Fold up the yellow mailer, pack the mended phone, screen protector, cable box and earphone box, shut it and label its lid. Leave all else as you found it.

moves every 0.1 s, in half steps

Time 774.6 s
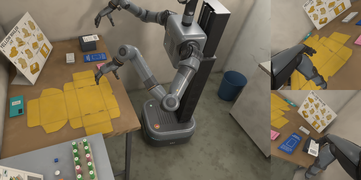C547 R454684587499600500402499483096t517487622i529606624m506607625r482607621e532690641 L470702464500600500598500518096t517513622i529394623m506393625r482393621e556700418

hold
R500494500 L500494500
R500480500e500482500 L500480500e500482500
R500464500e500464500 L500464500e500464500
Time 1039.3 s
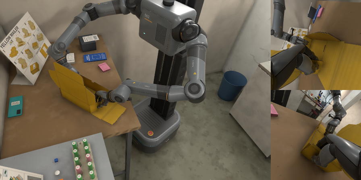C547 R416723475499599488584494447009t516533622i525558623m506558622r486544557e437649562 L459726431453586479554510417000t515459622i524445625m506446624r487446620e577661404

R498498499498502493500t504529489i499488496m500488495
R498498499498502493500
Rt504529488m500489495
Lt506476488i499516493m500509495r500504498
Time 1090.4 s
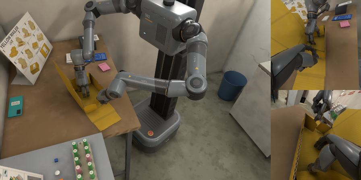C547 R435729463500600499523499403062t517506623i527584625m506584624r487541565e438649568 L474716433519597517591489461000t535423595i529391621m506460565r487463560e573651400

L493504540499500497500i500498499
L499504534
L501506528501502498500i500499500
L503506522
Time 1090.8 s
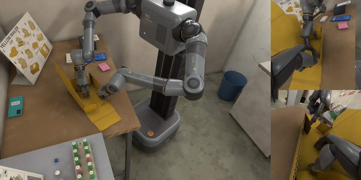C547 R435729463500600499523499403062t517506623i527584625m506584624r487541566e438649568 L474716440521597516591487461000t535423595i530389620m506460565r487463560e571653401

L497502501
L491500476
L489500458501498503500
L495500452
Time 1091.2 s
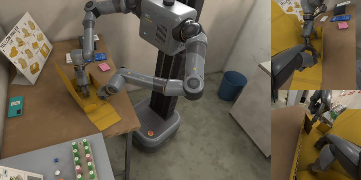C547 R435729463500600499523499403062t517506623i527584625m506584624r487541566e438649568 L473716437520597516591488461000t535423595i530389620m506460565r487463560e571652401

L508502452i500500501
L514502452499500502500i500501501
L523502457
L534502463i500501500e536482493
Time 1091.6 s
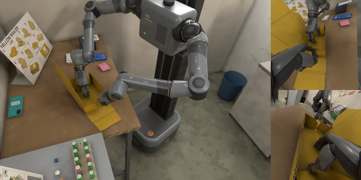C547 R435729463500600499523499403062t517506623i527584625m506584624r487541566e438649568 L477716427518597517592489461000t535423595i530390621m506460565r487463560e577650400

L545502460499502504500e551478494
L553502450497504509500
L542502438495504515500
L520504429495506515500
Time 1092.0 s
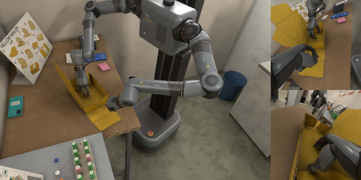C547 R435729463500600499523499403062t517506623i527584625m506584624r487541566e438649568 L487715417511598514591495460000t535423595i530390621m506460565r487463560e589646399

L484508429495506515500
L452512437495506515500
L453512459497504509500
L476506483497502503500
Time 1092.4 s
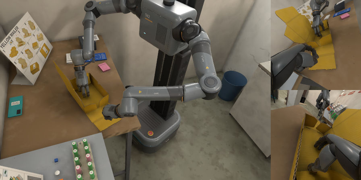C547 R435729463500600499523499403062t517506623i527584625m506584624r487541566e438649568 L481717404502599510590503456000t535423595i530390621m506460565r487463560e586649399

hold
L499502497
hold
hold
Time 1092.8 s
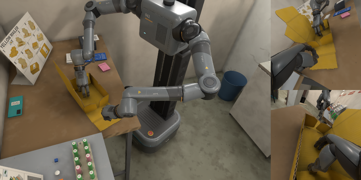C547 R435729463500600499523499403062t517506623i527584625m506584624r487541566e438649568 L481717404501600509589503455000t535423595i530390621m506460565r487463560e586649399

Lt500503504
L496504501t498520518i500502501m500500502
Lt491554530i499503502m500499505r500499503
Lt487578523i500504502m500497508r500499504
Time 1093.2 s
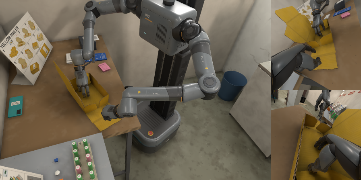C547 R435729463500600499523499403062t517506623i527584625m506584624r487541566e438649568 L481717404501600509589503455015t531457621i529392622m506459568r487462561e586649399

Lt485566509i500503502m500498507r500499505
Lt489541497i500502501m500498505r500498504
Lt494518496r500498503
Lm500499501
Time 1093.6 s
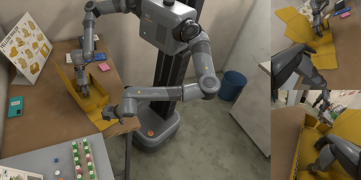C547 R435729463500600499523499403062t517506623i527584625m506584624r487541566e438649568 L481717404501600509589503455071t517513622i529395624m506457575r487460566e586649399

hold
Lt499500500i500504501
L495506496504500499500t500494502i499511502
L491512495509498499500t500489502i499516500
L489516494511498499500t500488501i499513497
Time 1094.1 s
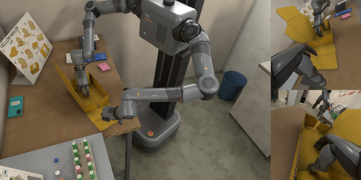C547 R435729463500600499523499403062t517506623i527584625m506584624r487541566e438649568 L480719404501599513590505456055t517505624i528409625m506456575r487460567e585650400

L491516495511500499500t499489499i499511491
L492516493510500497500t500490493i500511485
L492516493510498497500t500488487i500504493
L489516494511498499500t501490486i500503494
